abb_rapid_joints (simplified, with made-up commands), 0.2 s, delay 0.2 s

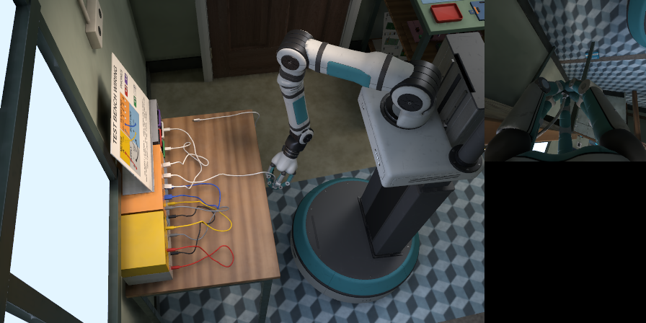R joints 31 86 108 -58 -42 -90, 421 -53 692, 43 40 -81, -43 88 20, 7, tips 0 -12 146, 10 -3 146, 7 10 146, -6 8 146, -9 -3 146. Torso joints 848. Base. Camera 626 781 2360, -5 -49 -87, -99 11 0
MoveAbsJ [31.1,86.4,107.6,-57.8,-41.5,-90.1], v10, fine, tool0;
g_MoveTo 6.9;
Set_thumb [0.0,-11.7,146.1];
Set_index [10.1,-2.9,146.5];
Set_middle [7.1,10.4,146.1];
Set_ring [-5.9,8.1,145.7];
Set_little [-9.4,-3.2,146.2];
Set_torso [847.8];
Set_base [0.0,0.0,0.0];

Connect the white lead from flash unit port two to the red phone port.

MoveAbsJ [32.1,69.6,124.7,-55.5,-44.0,-61.7], v400, fine, tool0;
g_MoveTo 0.0;
Set_thumb [0.0,0.3,138.1];
Set_index [-7.6,2.8,134.3];
Set_middle [-2.9,-4.8,134.3];
Set_ring [3.8,-6.1,135.2];
Set_little [7.9,2.5,134.3];
Set_base [0.1,0.0,0.0];
